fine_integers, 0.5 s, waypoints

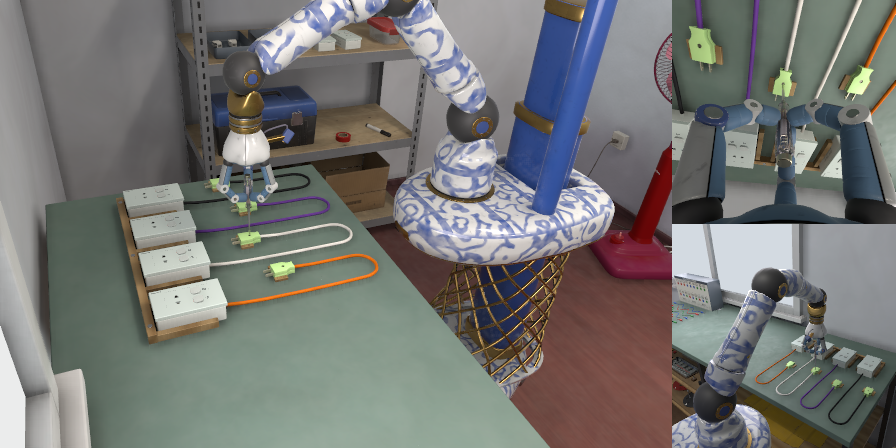R 569 4 103, 1 0 -100, 31 95 1, 9, tips 0 -13 132, 11 6 132, -8 9 132. Base. Camera 831 964 686, -36 -76 -54, -92 40 5
56935,423,10282,4899,30967,95,880,0,-1265,13241,1061,591,13197,-845,907,13151,0,0,0

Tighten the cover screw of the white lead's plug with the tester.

56946,429,10156,4924,30953,109,0,100,195,12113,-1094,-559,11103,857,-391,11351,-1,14,0
